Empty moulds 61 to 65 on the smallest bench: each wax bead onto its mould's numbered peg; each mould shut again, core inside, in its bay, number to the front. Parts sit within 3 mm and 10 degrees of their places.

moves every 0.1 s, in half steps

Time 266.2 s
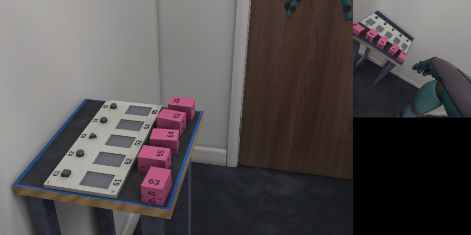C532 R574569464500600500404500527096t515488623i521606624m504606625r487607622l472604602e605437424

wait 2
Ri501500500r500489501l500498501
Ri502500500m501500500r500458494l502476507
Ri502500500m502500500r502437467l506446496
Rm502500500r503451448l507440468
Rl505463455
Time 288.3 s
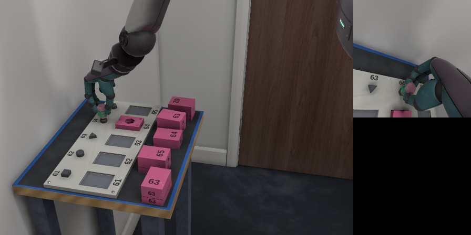C532 R451631473497600502417497556017t515530625i525561626m506561625r490542558l478541553e512499449

R502500502
R504504502500502500500
R504506502
R504510500
R502510500
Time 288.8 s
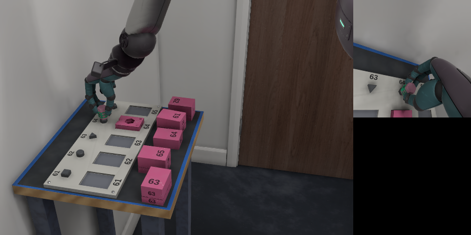C532 R452632474498600502417497556017t515530625i525561626m506561625r490542558l478541553e512500448

R502512500
R502512500
R502512500
R502512500
R502512500
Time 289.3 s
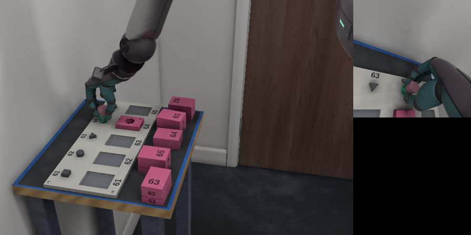C532 R451635473498600502417497556017t515530625i525561626m506561625r490542558l478541553e511503449

R502510500
hold
hold
hold
R506502500t501505499i499497499m500499500
R506502498t500501500i500501500m500500501
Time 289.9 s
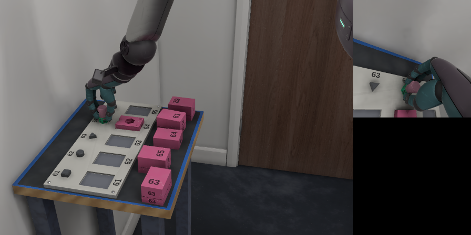C532 R451636473497600502417497556017t514529625i524561626m506562625r490542558l478541553e511504449

R506500498t500498500i500502500m500502500
R506498498t500496500i500504500m500504500
R504486500t500490499i500512499m500511499r500500502l500500501
R500474502498502500500t501493500i500512500m500510500r500498503l500500502
R498466502t501497500i499508500m500505500r500498504l501498505
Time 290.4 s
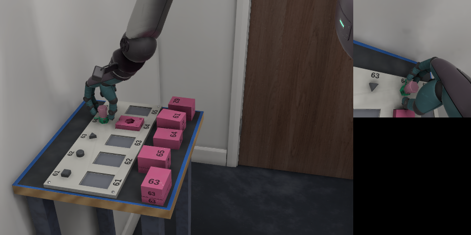C532 R452633473497600502418497557037t515521625i525573626m506572625r490541560l478541555e512502449

R500470502t501508500i499495500m500496501r500499506l501498505
R500480502i499494500m500496501
R500492502t500507500i500494500m500495500
R500498500t500505500i500495500m500494500
Rt500504500i500494500m500494500
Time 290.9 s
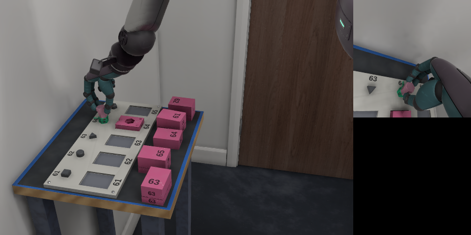C532 R451630474498600501418497557020t515530625i524565626m506565626r490540566l478539559e512499448

Rt500505500i500494500m500494500
Rt499500500i500499500m500494500
Rt500502499i500498499m500499499
Rt500507498i499496499m500498499
Rt501512496i499494498m500498498r500500497l501500498
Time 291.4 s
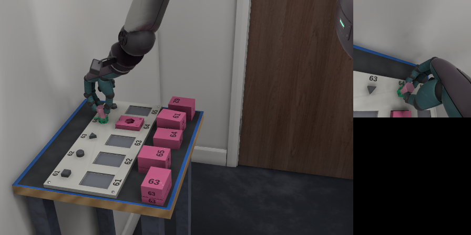C532 R451630473498600501418497557016t515531625i524563626m506561625r490540566l478539559e512499448

Rt501512496i499494498m500496498
Rt502511497i499493498r500500497l501501497
Rr500500497
Rl501500498
Rr500500497l500500498
Rt502511497i499492498l500500498
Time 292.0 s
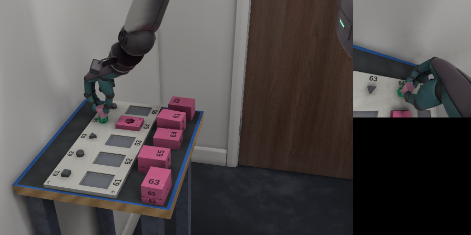C532 R451630473498600501418497557014t515533624i524563626m506560625r490540560l479540555e512499448

R502490500r500501497l500500498
R504484500m500496499l500501498
R504480500
R512482498r500501498l500501498
R530488495
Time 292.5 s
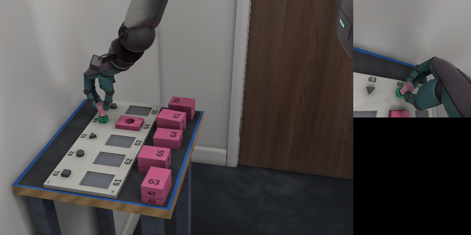C532 R452628473497600501418497557013t515533624i524562626m506560625r490541557l478541552e513497448

R550494491
R572498485500498500500r500502499l500501500e521480544
R582504484500496500500e523484550
R572508483e519494544
R552512487
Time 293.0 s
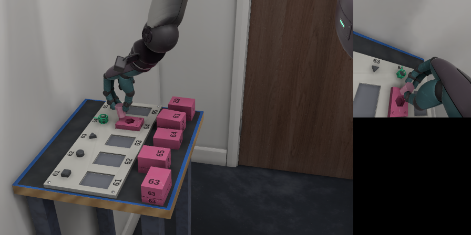C532 R465628470497600502417497556013t515533624i524562626m506560625r490543556l478542551e517493456

hold
hold
R504500500
hold
hold
hold
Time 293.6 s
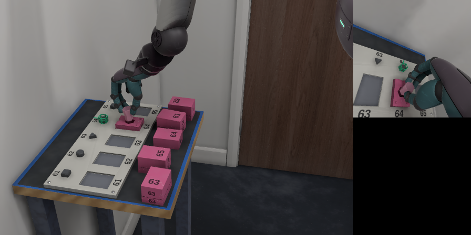C532 R468629470498600502417497556013t515533624i524562626m506560625r490543556l478542551e517493458

R506500502500494506500
R510502502500488514500
R512504502498488516500
R506506502498492512500
R502508500
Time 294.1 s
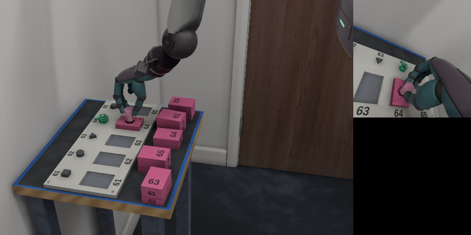C532 R469630470490600501414491550013t515533624i524562626m506560625r490543556l478542551e521496466

R502510500
R502510500
R502510500
R502510500
R502510500
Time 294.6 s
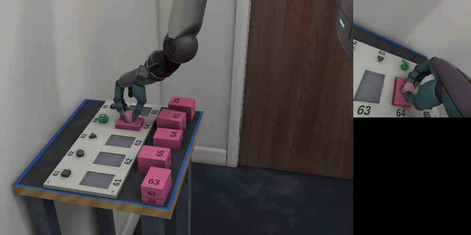C532 R469633470490599500414491550013t515533624i524562626m506560625r490543556l478542551e520499467

R502508500
hold
hold
Rt503511497i498491497m500497499
hold
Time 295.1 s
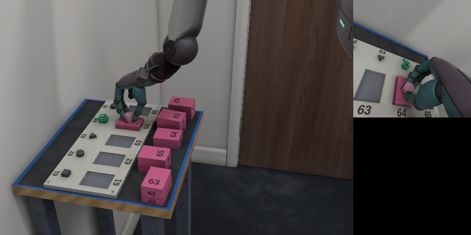C532 R469634470490599500414491550013t516533624i524562626m506560625r490543556l478542551e520500467

hold
R504498498t501508498i499495498m500498499
Rt500502500i500499500m500499500
R504498498t500499500i500502500m500502500
R504496498i500501500
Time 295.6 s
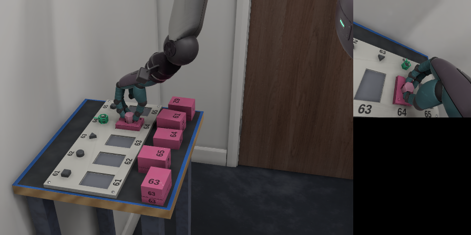C532 R470633470490599500414491550017t516531625i524564626m506561625r490543556l478542551e520500467

R504486498t500498500i500502500m500503500
R504474498t500495500i500504500m500506500
R512462492500496500500t500483500i500516500m500517500r500499502l500500503
R526458482502490496500t500476500i499521500m500521501r500498506l501498505
R553466463502480492500t499481500i499518500m500520500r500498504l501497506
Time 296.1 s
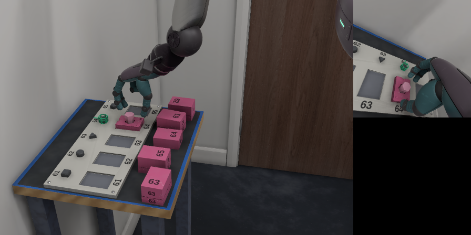C532 R472627468491600501412491547055t516512625i524583626m506581626r490542560l478541555e522494466

R577482445502472490500r500498506l501498504
R595502434500466488500r500499505l500500502
R597514432500464488500m500501500l500500502
R579522443500470490500
R557524459500478492500r500500501
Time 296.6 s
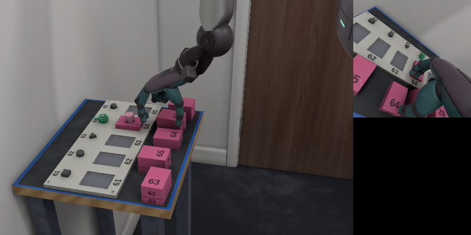C532 R491629455499600501403498526068t515505625i523588626m506588625r490540565l478539559e523491467

R532518477
hold
hold
hold
hold
R502510500498498500500
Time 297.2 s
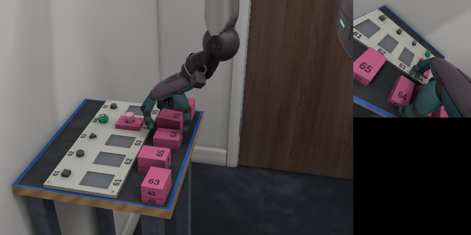C532 R493630453500600500402500522068t515505625i523588626m506588625r490540566l478539559e522493467

R500522500
R502534500
R500538500500498500500
R502532500e496538508
R502522500t500503500i500498500m500495500
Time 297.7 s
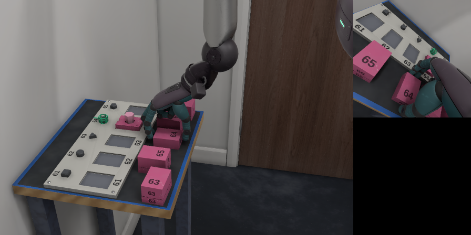C532 R493637453500600500402500521068t515505625i523588626m506588625r490540566l478539559e521499468

R500510502
R498504500t500503500i500498500m500495500
R498500500t500503500i500497500m500495500
Rt500499500m500495500
Ri500497500m500500499
Ri500497500m500501500
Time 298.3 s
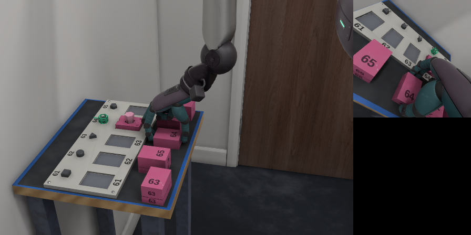C532 R493638453500600500402500521062t515506625i523584626m506582625r490540566l478539559e521501469

Rt500499500i500497500
Ri500497499
Ri500496500
Rt501502500i500500499m500498500
Rt501507500i500499500m500496499r500500499l501500499
Rt501511500i500497500m500495499r500500497l501500497
Rt500511500i500495500m500495499
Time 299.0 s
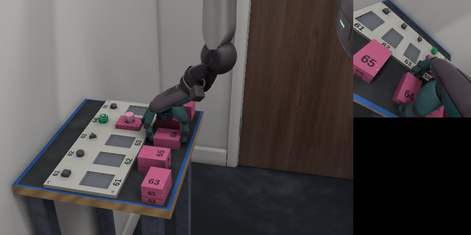C532 R493638453500600500402500521059t515508625i523581625m506581625r490540564l479539558e521501469

Rt500511499i500493499m500493499r500500497l501500497
Ri500493499r500500497
Ri499493499l500500498
Rt501511500i499494500r500500497l500500498
Rl500500498
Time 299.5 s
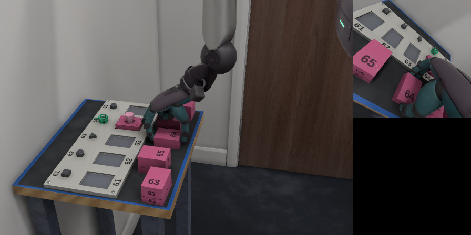C532 R493638453500600500402500521056t515508624i523579625m507579625r491540560l479539554e521501469

R502496500r499501497l500501498
R502486500
R502472500
R502450500t500511499r500501499l500501499
R500432502
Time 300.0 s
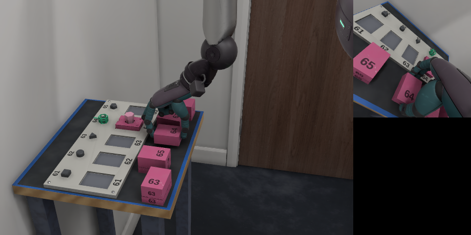C532 R493634453500600500402500521056t515508625i523579626m507579625r490541557l479541552e522497469

R490432508
R474446520r500501499l500501499
R445468539
R419484557500502500500
R403494568
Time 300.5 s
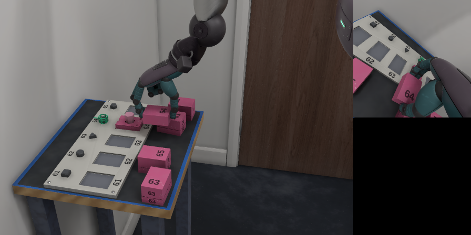C532 R485625458500600500402500521056t515508624i523579626m507579625r490542556l478542551e525487468

R401498568
R421504557
R445510541
R472508523
R488504510
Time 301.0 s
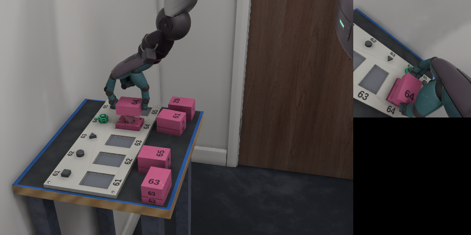C532 R469626470501600500402501521056t514509624i523579626m507579625r490542556l478542551e525491470

R498500502
hold
hold
R502500500
R502506500500502502500
R502508498
